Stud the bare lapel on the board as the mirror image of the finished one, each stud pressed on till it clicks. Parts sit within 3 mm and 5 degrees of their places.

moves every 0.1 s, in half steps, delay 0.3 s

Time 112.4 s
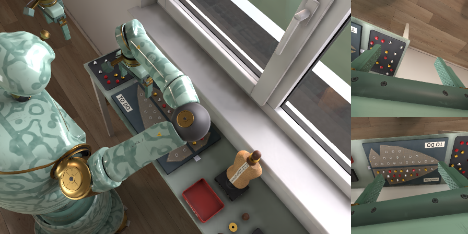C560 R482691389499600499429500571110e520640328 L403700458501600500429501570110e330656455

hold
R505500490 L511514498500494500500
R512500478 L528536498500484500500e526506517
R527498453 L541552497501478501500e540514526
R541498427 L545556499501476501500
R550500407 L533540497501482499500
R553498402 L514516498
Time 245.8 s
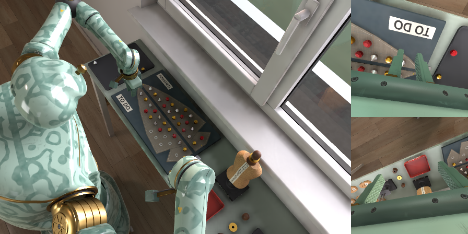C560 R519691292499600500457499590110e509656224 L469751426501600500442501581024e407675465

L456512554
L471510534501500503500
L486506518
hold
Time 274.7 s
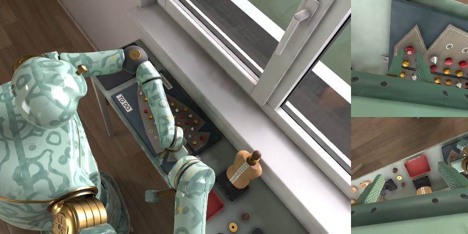C560 R519691292499600500457499590110e509656224 L522756355518597513442500581025e479679409

L465490588
L463496596
L462500598
L462500598
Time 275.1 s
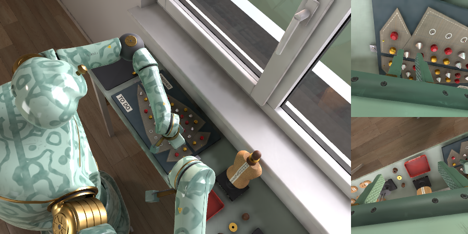C560 R519691292499600500457499590110e509656224 L517751369519597513442500581025e474675423

L462500600
L462500600
L462500598
L462500598
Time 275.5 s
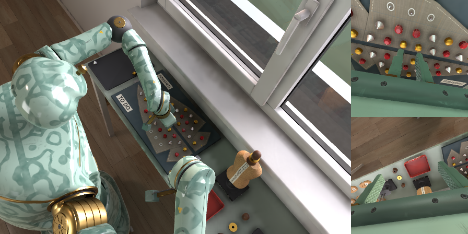C560 R519691292499600500457499590110e509656224 L509751390519597513442501581025e461674441

L461500597
L461500597
L462500600501500503500
L462500598
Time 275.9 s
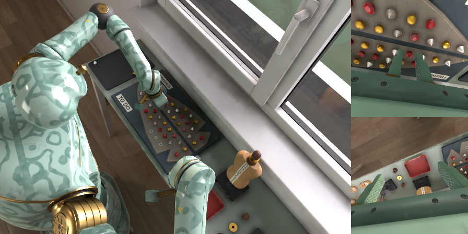C560 R519691292499600500457499590110e509656224 L501751412519597513442501581025e443674455

L462500598
L462500598
L462502598
L462506598
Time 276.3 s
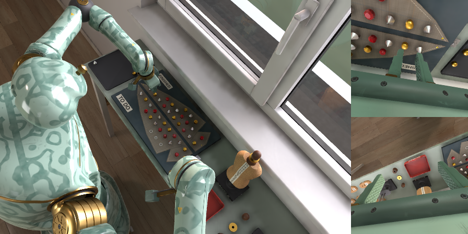C560 R519691292499600500457499590110e509656224 L493751433518597513442500581025e424676463

L464510594
L468512587
L476510567
L485506542
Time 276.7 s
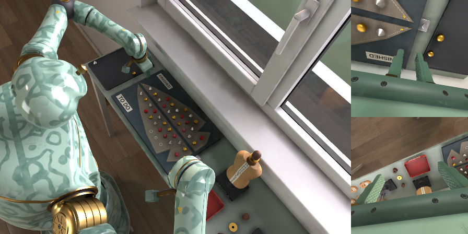C560 R519691292499600500457499590110e509656224 L486753455519597513442500581025e408678465

L493502519
L497500505
L500500500
L500500500499500502500
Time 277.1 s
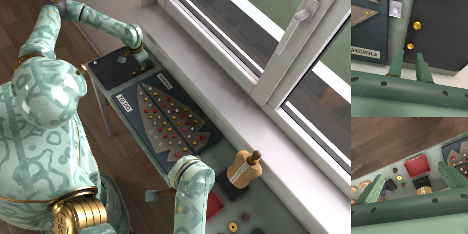C560 R519691292499600500457499590110e509656224 L482754465519597513442500581025e403679465

hold
hold
L503516499
L504532500
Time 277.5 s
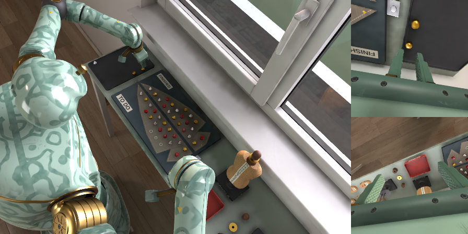C560 R519691292499600500457500590110e509656224 L482754465518598513442500581025e403679465

L506534501e516504499
L505528503
L504518502
L499512502
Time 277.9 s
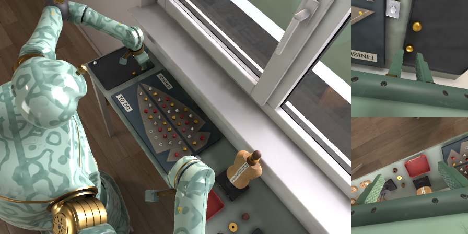C560 R519691292499600500457500590110e509656224 L483759465518598513442500581025e405680465

hold
hold
L498498499500500500475
hold
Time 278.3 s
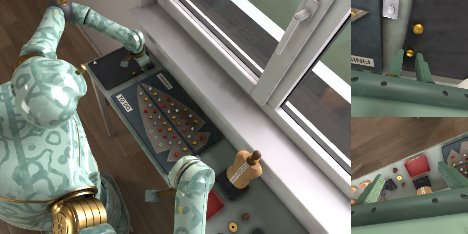C560 R519691292499600500457500590110e509656224 L484763466518598513442500581025e407681465

hold
L500500500
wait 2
L497488496
L497474494
L493460487
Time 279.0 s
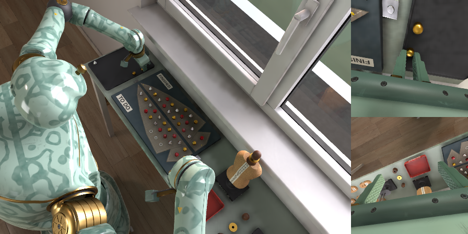C560 R519691292499600500457500590110e509656224 L484763466518598513442500581014e407681465

L495454475
L502460449
L508470428
L514482413501500498500
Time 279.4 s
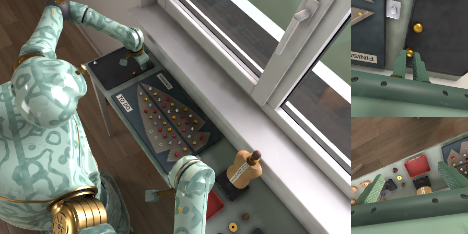C560 R519691292499600500457500590110e509656224 L483757464518597513442500581014e404679465

L516494405
L517500403e559490495
L518500401
L518498401
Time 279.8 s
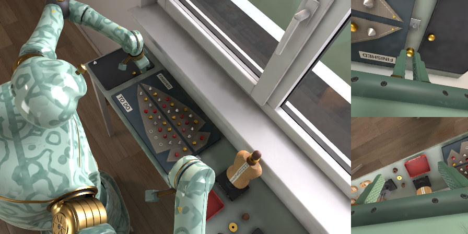C560 R519691292499600500457500590110e509656224 L485751447519597513442500581014e410678465

L518498401
L518500401
L518500401
L517498403
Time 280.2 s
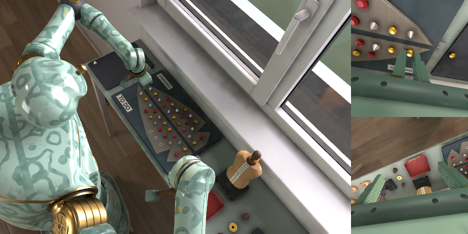C560 R519691292499600500457500590110e509656224 L488751426518597513442500581014e427676462

L518498401
L518500401499500497500
L518502405
L514504417
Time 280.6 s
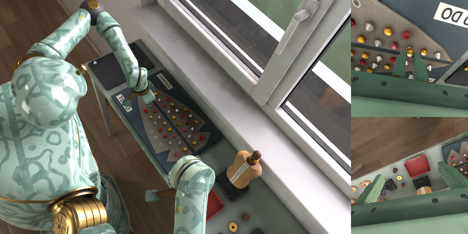C560 R519691292499600500457500590110e509656224 L492751404518598513442499581014e446675453

L511504431
L506504458
L503504481
L500502496
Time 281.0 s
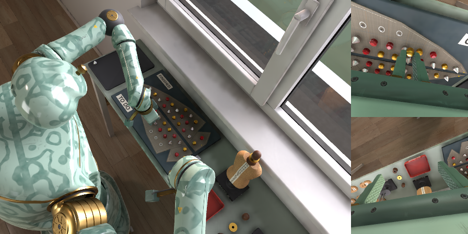C560 R519691292499600500457500590110e509656224 L495752385518597514441500581014e461675440

hold
hold
L498510499
L497520501
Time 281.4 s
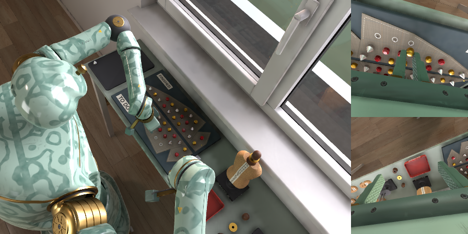C560 R519691292499600500457500590110e509656224 L496753381518597513442500581014e463675439

L497520501
L498516499
L498516499
L498516499
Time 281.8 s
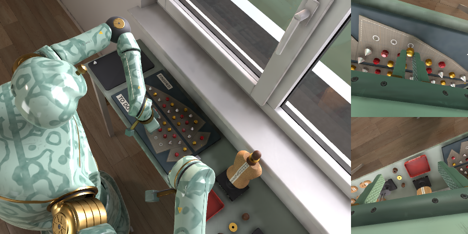C560 R519691292499600500457500590110e509656224 L496756381518597513442500581014e463677438

L500514500
L499514502
L499518502
L499522502
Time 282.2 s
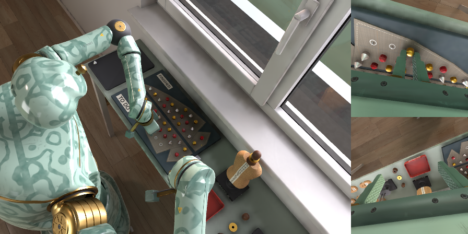C560 R519691292499600500457500590110e509656224 L496759381518597513442500581014e463680438

L499522502
L499522502
L501522503
L501524503
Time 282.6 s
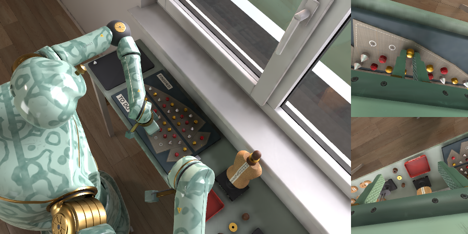C560 R519691292499600500457499590110e509656224 L496760381519597513442500581015e463681438

hold
L500522504
L499508502
L497492501
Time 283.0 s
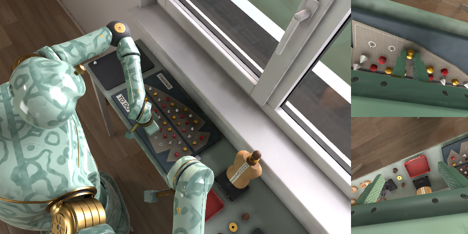C560 R519691292499600500457500590110e509656224 L496761381519597513442501581014e463681438

L497490501
hold
L498496499
hold
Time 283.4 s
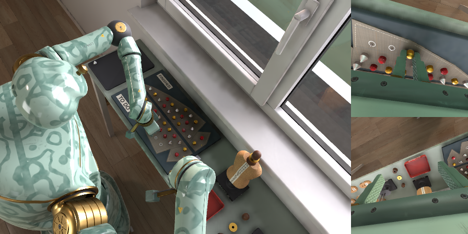C560 R520691292499600500457499590110e509656224 L496760381518597513442500581014e463680438

hold
L498496499
L498494499
L500494500
hold
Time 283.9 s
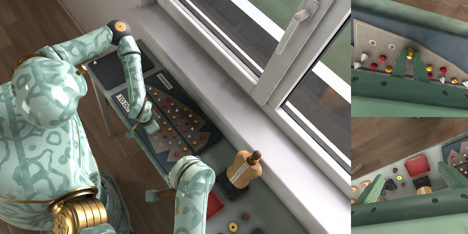C560 R519691292499600500457500590110e509656224 L495759381518597513442500581014e463680438

hold
hold
L500496500
L500492500
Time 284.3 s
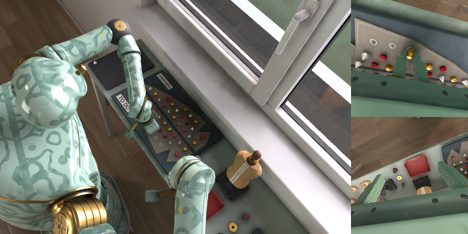C560 R519691292499600500457500590110e509656224 L495758381518597513442500581014e463679438

L500496500
L498506499
L497512501
L499512502
L500510500
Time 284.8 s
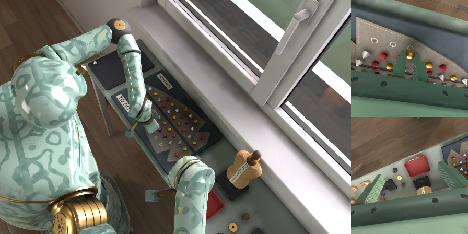C560 R519691292499600500457499590110e509656224 L496758381518597513442500581014e463679438

L498506499500500500511
hold
hold
hold
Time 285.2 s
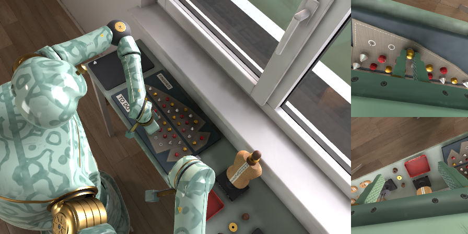C560 R519691292499600500457500590110e509656224 L496760381518597513442500581014e463680438

L500498500499500502500
L496492498493500510500
L495488497487500520500
L495484497483500525500
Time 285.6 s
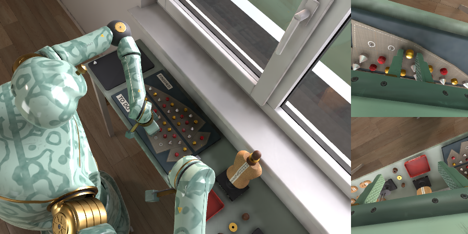C560 R519691292499600500457500590110e509656224 L495760381518597513442500581025e463680438

L495484497483500523500
L495490497488500514500
hold
hold
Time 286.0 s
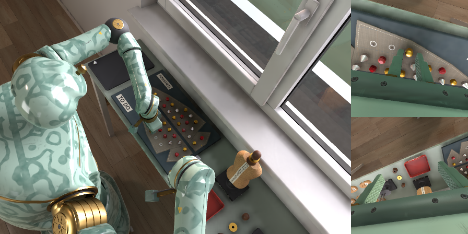C560 R519691292499600500457500590110e509656224 L495757380502600502442500581025e461679441

hold
L500500500500500500475
hold
hold
hold
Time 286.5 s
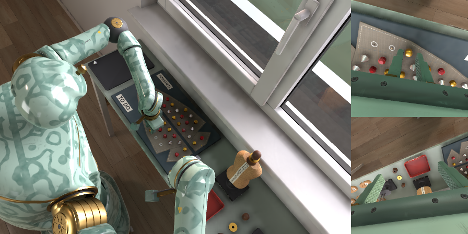C560 R519691292499600500457499590110e509656224 L494757380500600500442500581025e460680441

L498504499
L498514499
L498520499
L497526501
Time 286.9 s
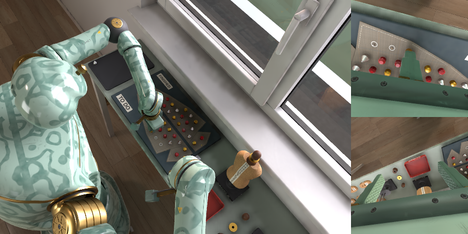C560 R519691292499600500457499590110e509656224 L494757380500600499442500581000e460680441

L497530501502500501500
L497530501
L497524501
L497514501
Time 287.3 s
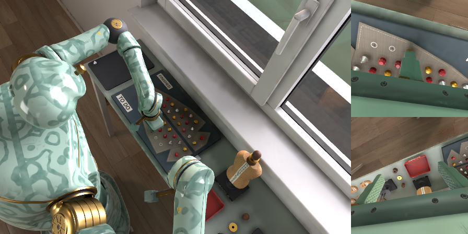C560 R519691292499600500457500590110e509656224 L494758380501600500442501581000e461680441

L497508501
hold
hold
hold
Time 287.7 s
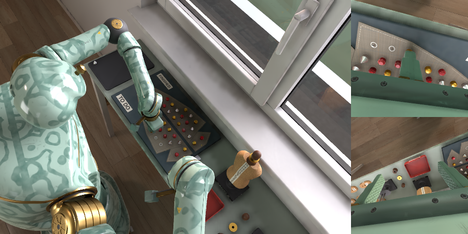C560 R519691292499600500457500590110e509656224 L494758380500600500442500581000e461680441

hold
L498500499499500502525
L497492501
L495480506
L487470516
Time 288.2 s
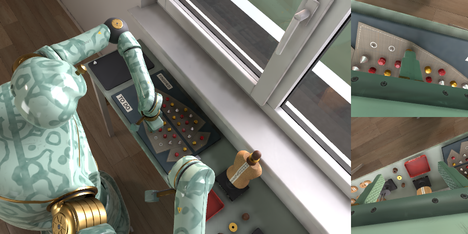C560 R519691292499600500457500590110e509656224 L494758380500600500442500581005e461680441

L472472537
L456480558
L444490572
L437498578
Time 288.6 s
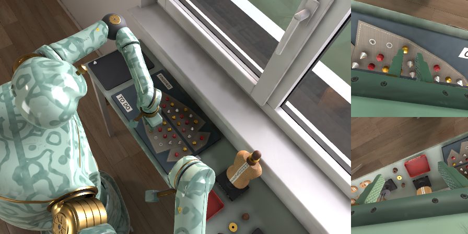C560 R519691292499600500457499590110e509656224 L491753384500600500442500581025e457676445

L435500581
L437500582
L435500581
L435500581
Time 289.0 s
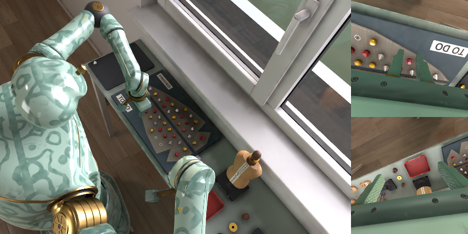C560 R519691292499600500457499590110e509656224 L479751401500600500442500581025e437675458

L435500581
L435500581
L434500583
L434500583501500503500
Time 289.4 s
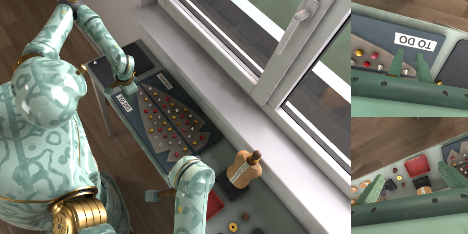C560 R519691292499600500457499590110e509656224 L465751419501600500442501581025e412676465

L435500581
L435502581
L435502581
L435500581
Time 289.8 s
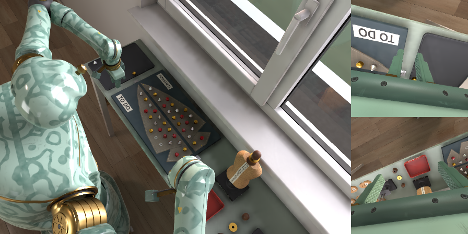C560 R519691292499600500457499590110e509656224 L452751437501600500442501581025e386679463

L435502581
L435508581499498502500
L439512579e453508473
L444514572e464510479
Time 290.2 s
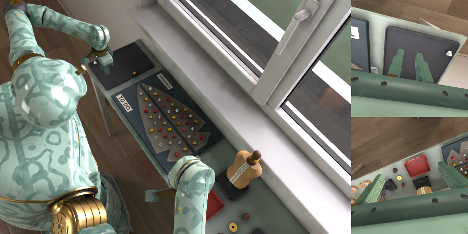C560 R519691292499600500457499590110e509656224 L438752454501600500442500581025e366680455

L459512553e476508485
L472508533e489504492
L487504516e495502497
L497502505
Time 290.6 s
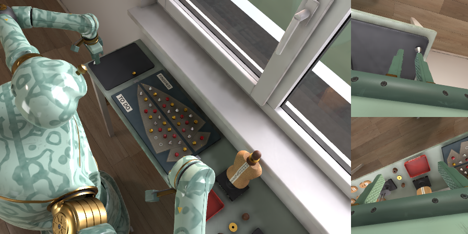C560 R519691292499600500457499590110e509656224 L427754470501600499441501581025e358682450

hold
hold
hold
hold
